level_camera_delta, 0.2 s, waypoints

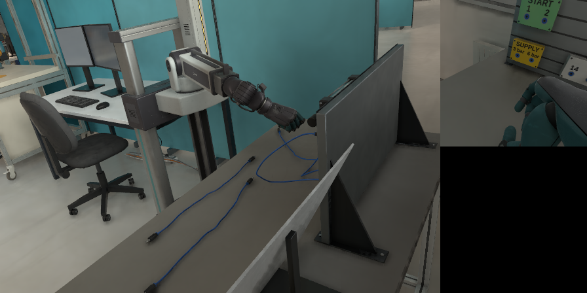R 193 529 1228, 30 89 34, 83 -7 -55, 11, tips 18 27 104, 17 69 106, 6 36 86, -9 32 78, -18 32 70. Base. Camera 592, -6 42 91, 99 15 0

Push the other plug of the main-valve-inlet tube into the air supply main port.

R490510550505465503501t500500500i500500500m500500500r500499499l500500500 B500500500
